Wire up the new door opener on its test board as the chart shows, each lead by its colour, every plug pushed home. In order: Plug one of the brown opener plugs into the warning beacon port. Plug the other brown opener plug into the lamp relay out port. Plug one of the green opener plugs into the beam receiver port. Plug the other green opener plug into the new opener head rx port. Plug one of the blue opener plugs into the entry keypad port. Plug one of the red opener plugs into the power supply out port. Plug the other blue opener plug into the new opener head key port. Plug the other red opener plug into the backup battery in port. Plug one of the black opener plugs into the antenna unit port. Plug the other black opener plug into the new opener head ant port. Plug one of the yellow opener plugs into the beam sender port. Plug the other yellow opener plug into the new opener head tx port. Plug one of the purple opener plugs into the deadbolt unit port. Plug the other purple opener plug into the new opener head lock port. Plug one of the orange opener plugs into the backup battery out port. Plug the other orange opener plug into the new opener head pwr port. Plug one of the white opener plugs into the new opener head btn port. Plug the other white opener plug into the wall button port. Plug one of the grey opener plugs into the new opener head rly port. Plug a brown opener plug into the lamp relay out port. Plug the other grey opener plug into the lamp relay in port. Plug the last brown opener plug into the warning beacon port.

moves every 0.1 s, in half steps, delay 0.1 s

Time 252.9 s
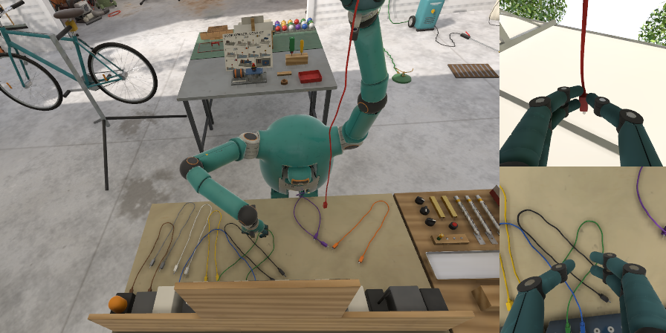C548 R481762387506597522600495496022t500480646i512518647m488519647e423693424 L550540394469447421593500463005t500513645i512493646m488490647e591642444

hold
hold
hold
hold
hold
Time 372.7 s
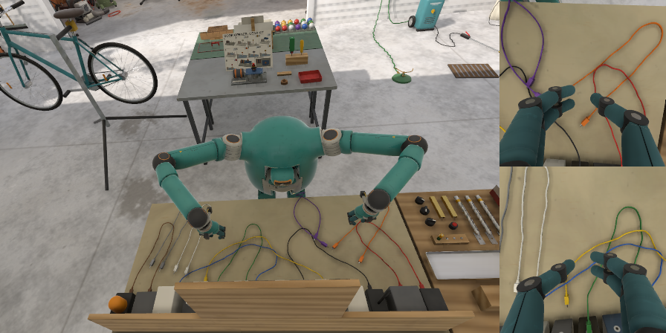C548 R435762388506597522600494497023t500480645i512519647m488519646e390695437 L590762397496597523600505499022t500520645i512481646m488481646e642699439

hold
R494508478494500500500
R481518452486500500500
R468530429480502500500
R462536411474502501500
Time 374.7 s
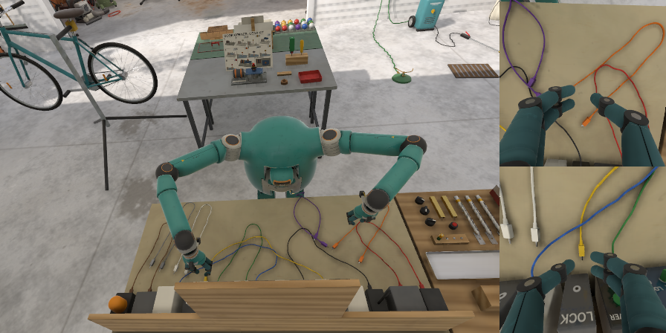C548 R422780354505599490600495497023t500480645i512519647m488519646e393705428 L590762397496597523600505499022t500520645i512481646m488481646e642699439

R500566496498500500500
R502558500e504518492
R502546502e504512494
R500526500
hold
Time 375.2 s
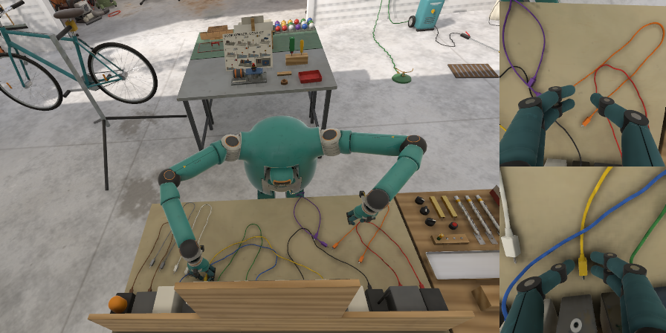C548 R422793354505599489600495497022t500480645i512519647m488519646e394709426 L590762397496597522600505499022t500520645i512481646m488481646e642699439

hold
Rt500503501i500496500m500496500
Ri500495500m500495500
Rt500504501i500495500
Rt500505500i500495500m500495500
Rt500505500i500495500m500495500
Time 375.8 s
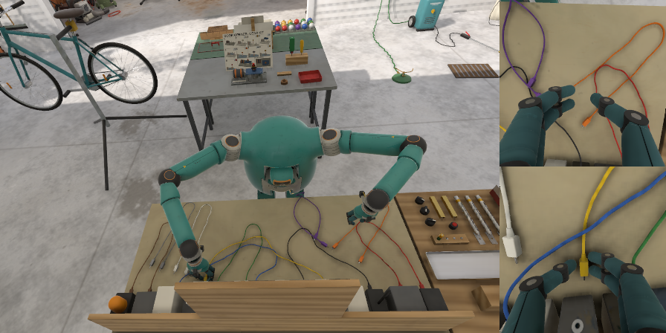C548 R421793354504599489600496497015t500483646i512515647m488515647e394709426 L590762397496597523600505499022t500520645i512481646m488481646e642699439

Rt500506500i500495500m500495500
Rt500505500i500494500m500495500
Rt500500499i500497500m500500499
Rt500506497i500496498m500496498
Rt500512495i500491496m500491496
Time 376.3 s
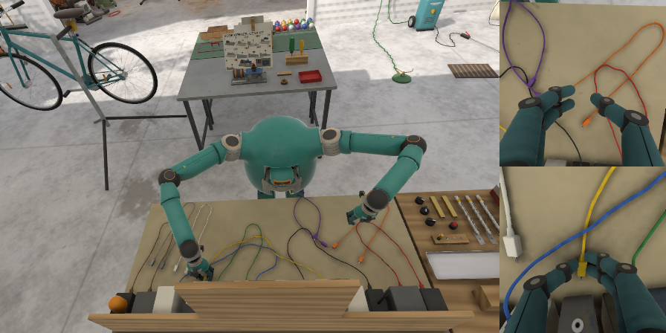C548 R421793354504599489600495497009t500485646i512510647m488512647e394709426 L590762397496597523600505499022t500520645i512481646m488481646e642699439

Rt500516494i500489495m500488496
hold
hold
hold
R502482502t500520491i500485493m500484493
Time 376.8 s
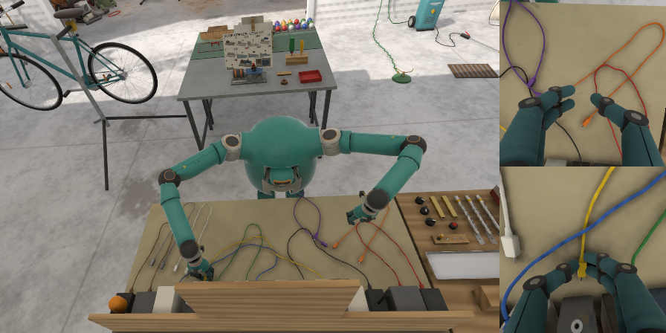C548 R422793354505599489600495497006t500487645i512509646m488511647e394709426 L590762397496597522600505499022t500520645i512481646m488481646e642699439

R504458502t500522490i500484493m500483493
R516440500m500482492
R534440501t500516493i500488495m500486495
R566446501500498500500t500515493m500487494
R594454500502496500500e529476475
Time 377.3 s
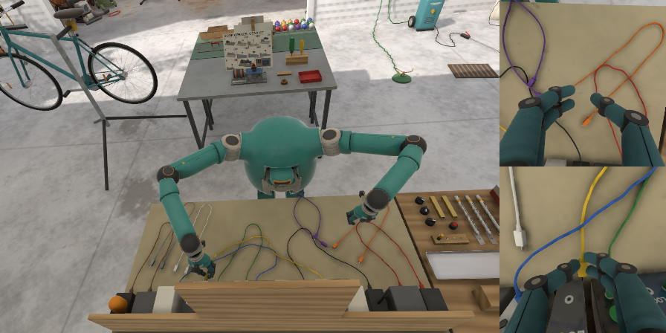C548 R430779354505599489600495498006t500488645i512509647m488512647e395704426 L590762397496597522600505499022t500520645i512481646m488481646e642699439

R608460502502494500500e539478465
R616464501e547478461
R618474501502496498500e553486457
R618478501502496498500e559488457
R620492501500496500500e567492454
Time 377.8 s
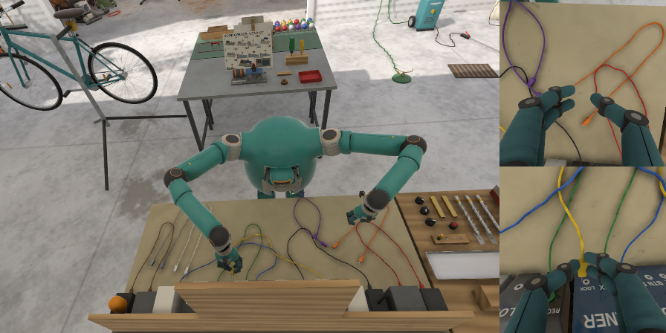C548 R462771354506599491600494502006t500488645i512509647m488512647e409699415 L590762397496597523600505499022t500520645i512481646m488481646e642699439

R620502499500496500500
R618514499502496500500
R618520497500496498500
R614526495500496498500e587516462
R604530494500496500500e589516468
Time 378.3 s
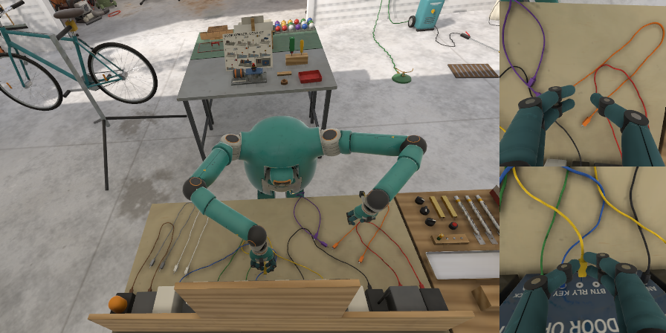C548 R494774354506599491600494506006t500488645i512509647m488512647e432702403 L590762397496597523600505499022t500520645i512481646m488481646e642699439

R580530482500496500500
R553530471
R527528463t500516492i500487494m500486494
R509524462t500518491i500485493m500484493
R499514476t500515493i500488495m500486495
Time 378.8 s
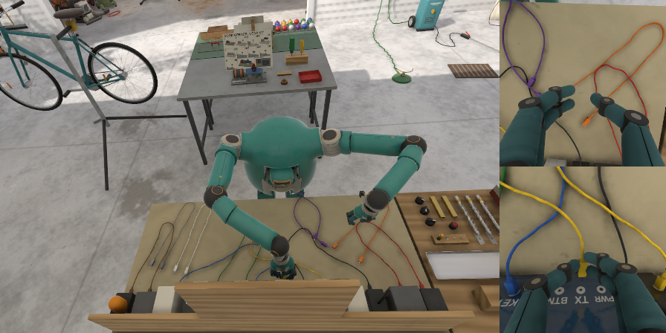C548 R508782346506599492600495507005t500488645i512509647m488512647e448709398 L590762397496597522600505499022t500520645i512481646m488481646e642699439

hold
R500500500
R500500500498500500500m500486494
hold
hold
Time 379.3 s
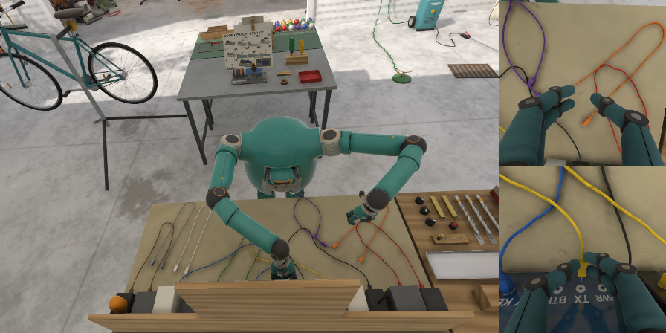C548 R508783345506599491600495508006t500488645i512509647m488512647e448710398 L590762397496597523600505499022t500520645i512481646m488481646e642699439

hold
R498498492
R498498486
R500500484
R500500484
R500502488
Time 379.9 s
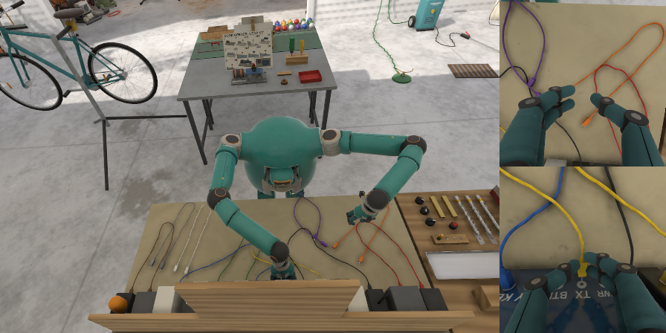C548 R507782342506599491600495508006t500488645i512509647m488512647e450711398 L590762397496597523600505499022t500520645i512481646m488481646e642699439

R500502490498500500500
R500502490
R500500486
R499500476t500516493i500487495
R499500468t500518491i500485493m500484493
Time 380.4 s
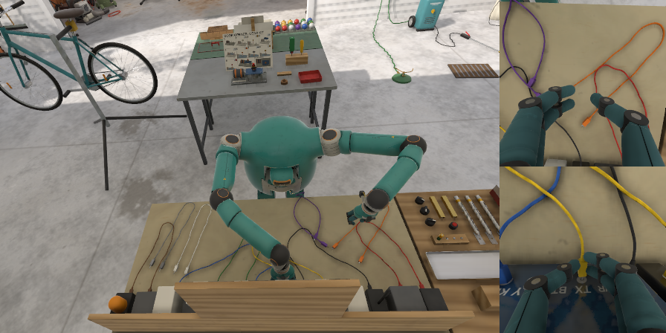C548 R507782339506599491600495508006t500488645i512509647m488512647e453712398 L590762397496597522600505499022t500520645i512481646m488481646e642699439

R497500474t500520490i500484492m500482492
Rt500521490i500483492
Rt500521489
hold
hold
R500500494
